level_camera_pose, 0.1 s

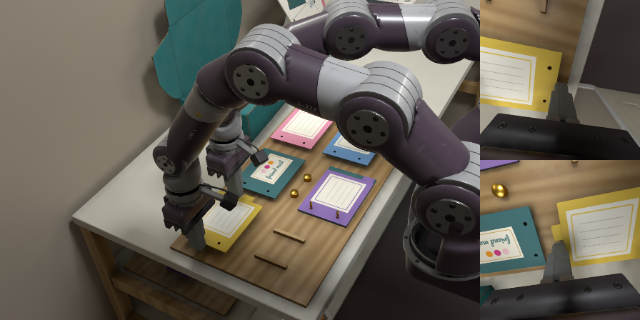R -105 822 900, 1 100 0, -53 1 -85, 0. L -179 822 762, 0 100 -1, -54 -1 -84, 0. Base. Camera 862, -7 63 77, 99 11 0
R474706475501600500447501415000 L455706440500600499446499416000 B500500500

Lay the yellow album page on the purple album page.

R478702475500600499447499415000 L461703443500600500446500416000
